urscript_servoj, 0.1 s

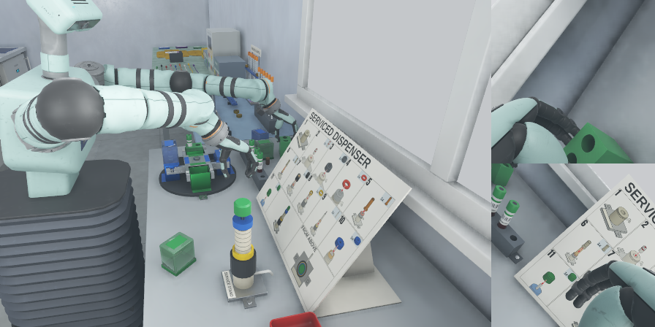R joints 115 88 -105 125 -129 63 -128, 505 -258 135, 0 1 -100, 100 4 0, 40, tips 13 13 104, 17 65 106, 4 66 105. L joints 91 26 -64 40 84 -64 41, 741 93 63, 0 0 -100, -98 21 0, 36, tips 13 -14 105, 18 -62 106, 3 -62 106. Torso joints 203. Base. Camera 384 -1005 544, 17 88 -45, 98 -19 -1
servoj([2.0130, 1.5386, -1.8375, 2.1773, -2.2550, 1.0960, -2.2351]) # right
rq_move(129) # right
set_thumb([0.013, 0.013, 0.104]) # right
set_index([0.017, 0.065, 0.106]) # right
set_middle([0.004, 0.066, 0.105]) # right
servoj([1.5872, 0.4534, -1.1227, 0.6895, 1.4663, -1.1254, 0.7132]) # left
rq_move(143) # left
set_thumb([0.013, -0.014, 0.105]) # left
set_index([0.018, -0.062, 0.106]) # left
set_middle([0.003, -0.062, 0.106]) # left
set_torso([0.203])
set_base([0.000, 0.000, 0.0000])

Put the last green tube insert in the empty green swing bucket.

set_thumb([0.013, 0.013, 0.105]) # right
set_index([0.017, 0.066, 0.106]) # right
servoj([1.5873, 0.4530, -1.1227, 0.6880, 1.4664, -1.1252, 0.7127]) # left
rq_move(190) # left
set_thumb([0.013, -0.017, 0.104]) # left
set_index([0.018, -0.060, 0.105]) # left
set_middle([0.003, -0.061, 0.106]) # left
set_base([0.000, 0.000, -0.0001])
